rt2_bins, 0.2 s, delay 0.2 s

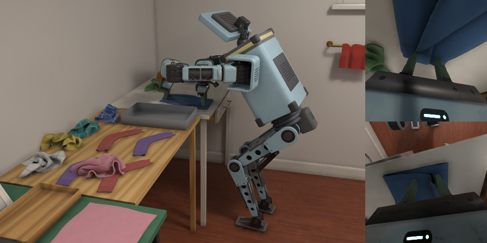R 329 133 813, 3 -18 -98, -15 97 -18, 45. L 607 100 815, 30 -19 -93, -16 96 -25, 44. Base. Camera -512 2043 1489, 43 -83 -36, -89 -45 -2

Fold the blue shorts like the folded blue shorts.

0 127 128 135 133 129 130 141 128 129 127 142 132 128 152 128 128 128
